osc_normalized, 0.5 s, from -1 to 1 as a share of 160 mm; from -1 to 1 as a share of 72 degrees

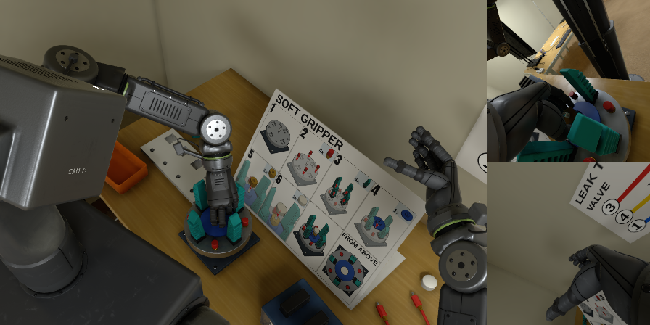R 515 -230 443, 17 97 17, 98 -15 -15, 81, tips 13 -10 103, 18 89 104, 3 90 105, -11 90 102, -24 88 86. L 418 78 111, 0 0 -100, 73 68 1, 32, tips 14 -17 104, 20 -61 105, 5 -62 105, -8 -34 53, -17 -33 48. Base. Camera -19 -284 998, 52 35 -78, 56 -83 0

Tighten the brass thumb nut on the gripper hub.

[-0.003, 0.003, 0.002, 0.000, 0.000, 0.000, -1.00, 0.000, 0.000, 0.000, 0.000, 0.000, 0.000, 0.000, 0.000, 0.000, 0.000, 0.000, 0.000, 0.000, 0.000, 0.000, -0.008, 0.005, 0.001, 0.000, 0.000, 0.234, 0.17, 0.014, -0.022, 0.001, 0.000, 0.000, 0.000, -0.004, 0.010, -0.005, 0.001, 0.000, 0.014, -0.003, 0.001, 0.009, 0.000, 0.000, 0.000]
